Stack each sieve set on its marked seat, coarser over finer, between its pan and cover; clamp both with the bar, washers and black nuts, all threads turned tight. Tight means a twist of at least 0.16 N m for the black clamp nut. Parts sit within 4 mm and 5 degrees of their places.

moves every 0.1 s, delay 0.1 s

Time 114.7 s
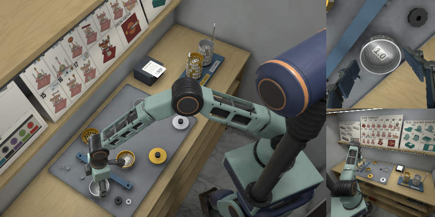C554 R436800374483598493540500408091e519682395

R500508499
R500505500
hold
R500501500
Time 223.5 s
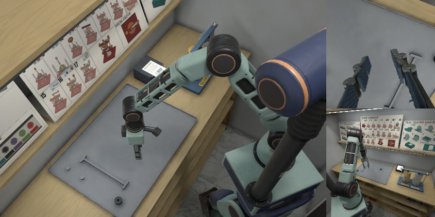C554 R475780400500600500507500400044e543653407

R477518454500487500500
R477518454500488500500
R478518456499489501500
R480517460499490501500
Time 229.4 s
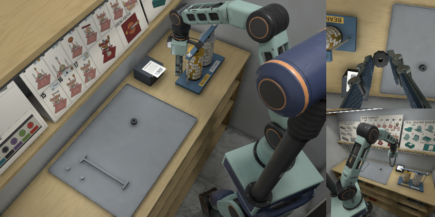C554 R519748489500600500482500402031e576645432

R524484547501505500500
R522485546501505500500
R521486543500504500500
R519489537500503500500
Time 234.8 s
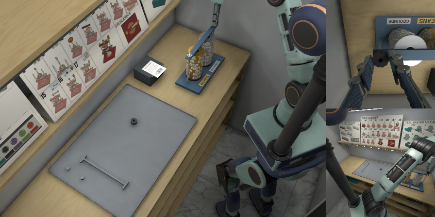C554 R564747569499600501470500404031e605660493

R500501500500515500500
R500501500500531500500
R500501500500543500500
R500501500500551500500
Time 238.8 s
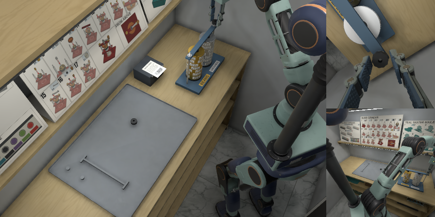C554 R564748569500600501430499572039e594660488

R500500500499444500500
R500500500499444500500
R500500500500445500500
R500500500500445500500
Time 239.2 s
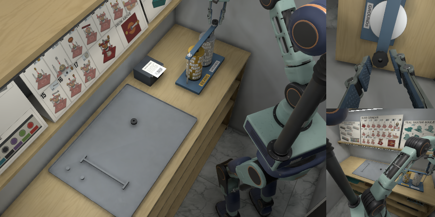C554 R564748569500600501400500496039e598660490

R500500500499444500500
R500500500499445500500
R500500500500444500500
R500500499500444500500
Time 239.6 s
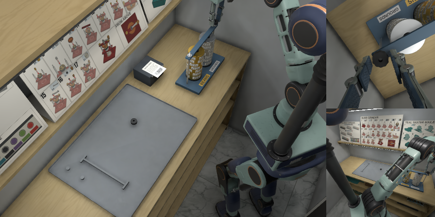C554 R564748569500600500436500423039e603660492

R500500500500444500500
R500501500500445500500
R500501500499444500500
R500500500499444500500
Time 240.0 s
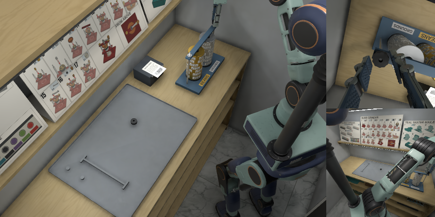C554 R564748569500600501514501401039e607660494

R500500501500444500500
R500500500500445500500
R500500499500446500500
R500500500500450500500
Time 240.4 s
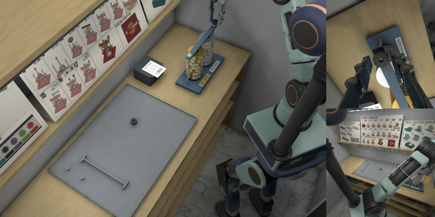C554 R564748569500600501583500444039e611662496

R500500500500458500500
R500500500500476500500
R500501500500492500500
hold
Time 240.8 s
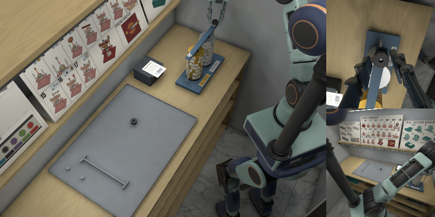C554 R564748569500600501600500491039e614663497

R500500500500500500487
hold
hold
hold
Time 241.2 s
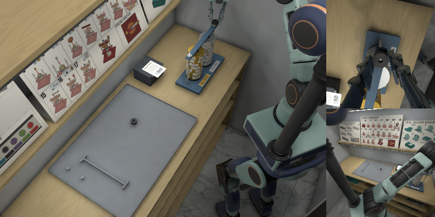C554 R565748569500600501600500491030e614663498

R499500500500503500500
R499500500500518500495
R499500500500534501500
R499500500500546500500
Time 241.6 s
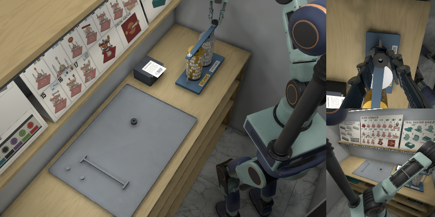C554 R565748569500600501596500473030e614663497

R499500500500552500500
R499500500501555500500
R499500500501556500500
R499500500500555500500
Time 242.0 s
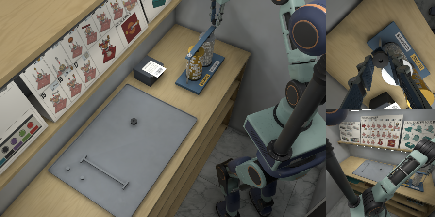C554 R565748569500600501549501413030e610661495

R499499500500556500500
R499499500501555500500
R499499500501556500500
R499499500501556500500
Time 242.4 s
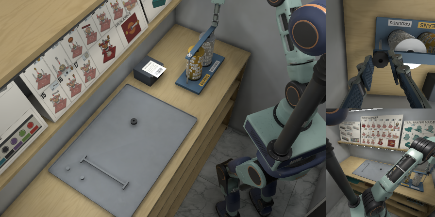C554 R564748569500600500468500405030e605660493

R499499500501555500500
R499499500501555500500
R499499500501556500500
R499499500501556500500
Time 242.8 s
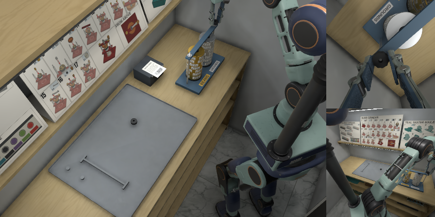C554 R564748569499600500408499460030e601660491

R499499500501555499500
R499499500501556499500
R499499500501556500500
R499498500500556500500
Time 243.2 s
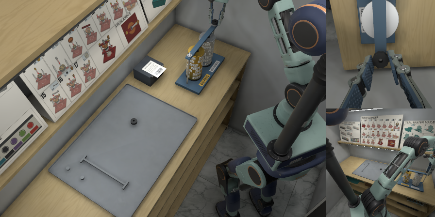C554 R564748569499600501409499542030e597660489

R499498500500555500500
R499498500501555500500
R499498500501556499500
R499498500501555500500
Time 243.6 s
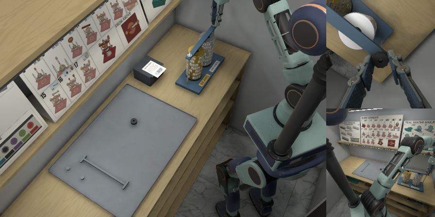C554 R564748569499600500470500595030e592661487

R500498500501555500500
R500498500501556500500
R499498500501555500500
R499498500501550500500
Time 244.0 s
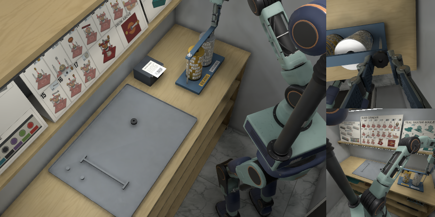C554 R564748569500600500551500586030e587662485

R499498500501542500500
R500497501501525500500
hold
R500497500501501500500
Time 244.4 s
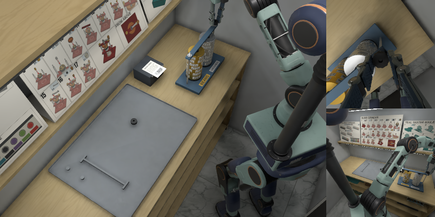C554 R564748569499600500586501551030e584663485

hold
hold
R499497501500500500510
R499497501501500500508
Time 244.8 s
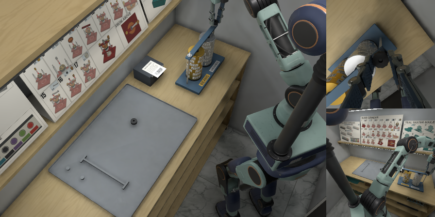C554 R564748569499600500586501551030e584663484

R501500499
R501502499500500499500
R500501500499497499500
R500501500500482500500
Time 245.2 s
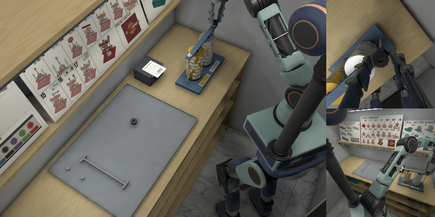C554 R564748569500600501586500551038e584663484

R501500500500466500500
R501499500500454500500
R500501500499447500500
R500501500499445500500
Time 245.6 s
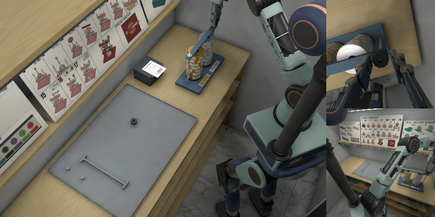C554 R564748569499600501546500589038e587662485

R500500500500445500500
R500500500500444500500
R500500499500444500500
R500500500499445500500
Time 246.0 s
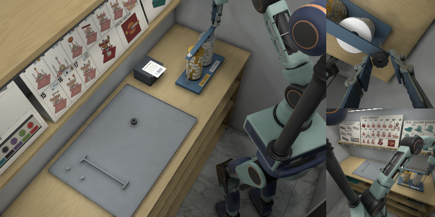C554 R564748569500600501465499594038e591661487

R500500500499444500500
R500500500500445500500
R500500500500445500500
R500500500499445500500
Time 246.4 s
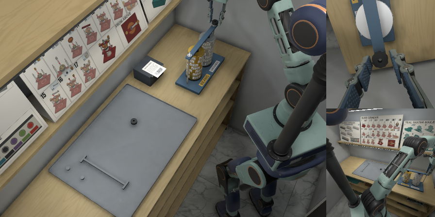C554 R564748569500600501407499537038e596660488

R500500500499444500500
R500500500500444500500
R500500500500445500500
R500500500500445500500
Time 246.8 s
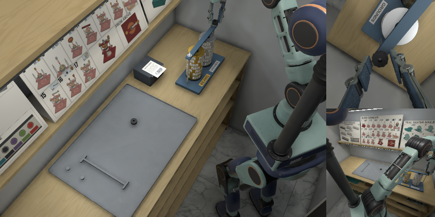C554 R564748569500600501411500455038e600660490

R500500500499445500500
R500500500499444500500
R500501500500445500500
R500500500500445500500
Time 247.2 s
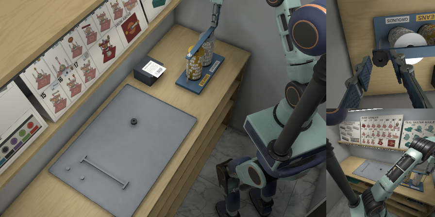C554 R564748569500600500473500404038e605660493

R500500500500445500500
R500500500500445500500
R500501500500444500500
R500500500499444500500
